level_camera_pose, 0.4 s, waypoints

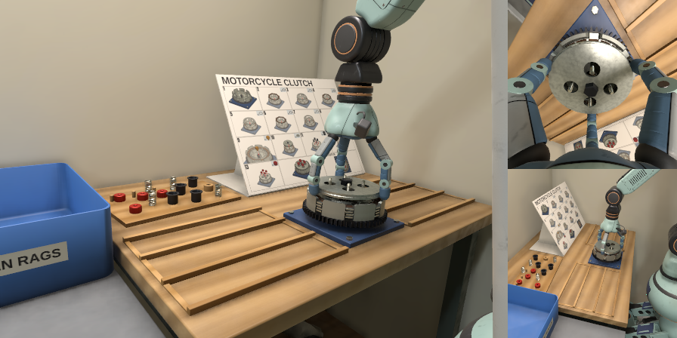R 176 182 645, 0 100 0, -83 0 56, 121, tips 0 -71 147, 59 33 147, -59 32 148. Base. Camera 258, 1 24 97, 100 -4 0
R544546411500600500417500556121t500500500i500500500m500500500 B500500500

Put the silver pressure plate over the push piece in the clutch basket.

R544546411500600500417500556120t500499500i501501500m499501500
